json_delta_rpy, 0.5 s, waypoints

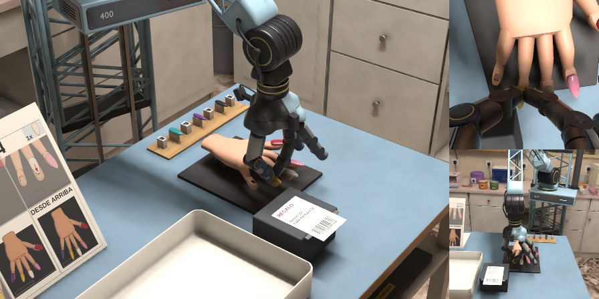R 797 -3 897, 0 3 -100, -11 99 3, 0, tips 0 -14 175, 30 100 173, 0 8 177, -30 108 170. Camera 1779 -735 1751, -71 44 -55, 54 84 -2

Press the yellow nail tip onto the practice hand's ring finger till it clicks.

{"arm": {"position": {"x": -1.3, "y": 4.4, "z": -4.1}, "rotation": {"roll": 0.3, "pitch": 0.1, "yaw": 0.1}, "thumb": {"thumb_x": 0.0, "thumb_y": 3.5, "thumb_z": -1.2}, "index": {"index_x": 0.0, "index_y": 0.8, "index_z": 0.1}, "middle": {"middle_x": 0.0, "middle_y": -0.8, "middle_z": 0.0}, "ring": {"ring_x": 0.0, "ring_y": 3.6, "ring_z": -2.9}}}
